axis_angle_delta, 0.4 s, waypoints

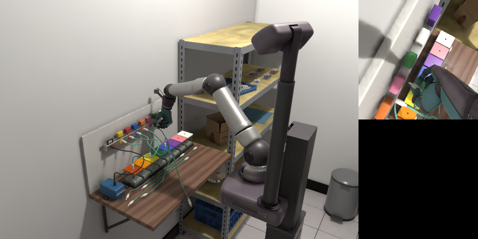R 697 -120 1068, 25 69 -68, 2 -71 -71, 0, tips 19 35 106, 20 56 108, 6 45 62, -10 43 55, -22 42 50. Base. Camera -328 1153 1854, 51 -76 -41, -83 -56 0

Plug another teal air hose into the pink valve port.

position: 0.4 -0.1 0.0; rotation: -0.01 0.69 0.72 4.7; gripper: 0.0; thumb: 0.1 0.7 -0.3; index: 0.1 -0.8 -0.5; middle: 0.0 -0.1 0.1; ring: 0.0 -0.1 0.0; little: 0.0 0.0 0.0
base: 0.0 0.0 0.0
